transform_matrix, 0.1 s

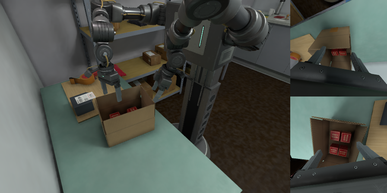R 567 -69 234, 5 17 -98, 14 -98 -16, 110. L 388 46 228, 31 -25 -92, 59 81 -2, 80. Base. Camera 797 508 695, -47 -63 -62, -79 61 -2
right matrix: 0.988 0.142 0.054 0.567 0.131 -0.977 0.167 -0.069 0.077 -0.158 -0.984 0.234; gripper: 0.110
left matrix: -0.749 0.586 0.310 0.388 0.531 0.810 -0.247 0.046 -0.396 -0.020 -0.918 0.228; gripper: 0.080
base: 0.000 0.000 0.000

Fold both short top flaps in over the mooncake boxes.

right matrix: 0.964 -0.265 0.034 0.590 -0.268 -0.953 0.140 -0.084 -0.005 -0.144 -0.990 0.234
left matrix: -0.889 0.382 0.255 0.373 0.363 0.924 -0.117 0.018 -0.280 -0.011 -0.960 0.224
